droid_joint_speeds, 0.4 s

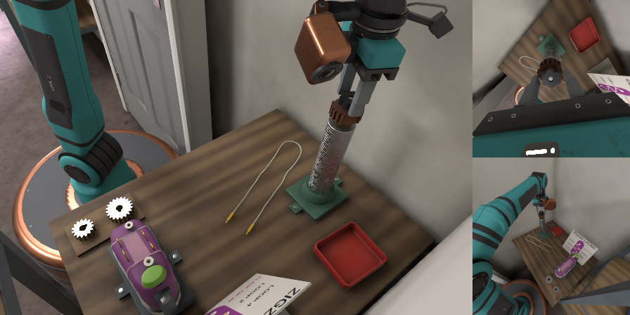R joints -28 4 88 0 87 155, 630 303 1029, 1 0 -100, 80 -60 0, 47. Camera 803 -137 1373, -46 46 -76, 69 72 2

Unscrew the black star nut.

[0.00, 0.00, 0.00, 0.00, 0.01, 0.03, 0.97]
